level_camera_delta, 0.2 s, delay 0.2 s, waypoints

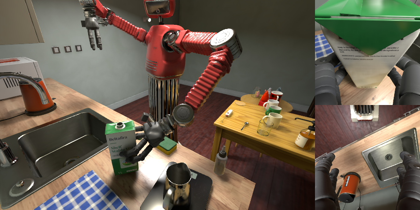R -366 73 944, 0 100 0, 42 0 -91, 126, tips 18 -74 147, 18 74 147, -18 74 147, -18 -74 147. L -117 372 405, -87 45 -18, -23 -4 97, 52, tips 18 34 146, 18 -34 146, -18 -34 146, -18 34 146. Camera 483, -1 44 90, 100 1 0

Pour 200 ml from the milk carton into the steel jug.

R500500500500500500500 L516483489509486503485t500478494i500534488m500533489r500467489
